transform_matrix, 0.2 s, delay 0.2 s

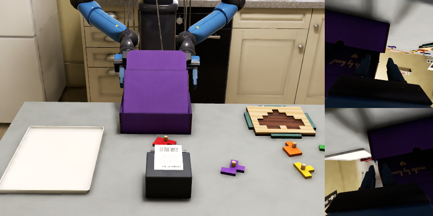R 397 -101 111, 92 3 -39, -2 100 2, 24. L 397 109 108, 92 -2 -39, 1 100 -1, 47. Base. Camera 1677 26 737, -87 0 -49, -1 100 1
right matrix: -0.394 -0.022 0.919 0.397 0.009 1.000 0.028 -0.101 -0.919 0.019 -0.394 0.111; gripper: 0.024
left matrix: -0.386 0.013 0.922 0.397 -0.005 1.000 -0.016 0.109 -0.922 -0.011 -0.386 0.108; gripper: 0.047
base: 0.000 0.000 0.000

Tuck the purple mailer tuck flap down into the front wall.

right matrix: -0.675 -0.137 0.725 0.345 -0.091 0.991 0.102 -0.089 -0.732 0.003 -0.681 0.151
left matrix: -0.644 0.103 0.758 0.384 0.041 0.994 -0.101 0.126 -0.764 -0.034 -0.645 0.120
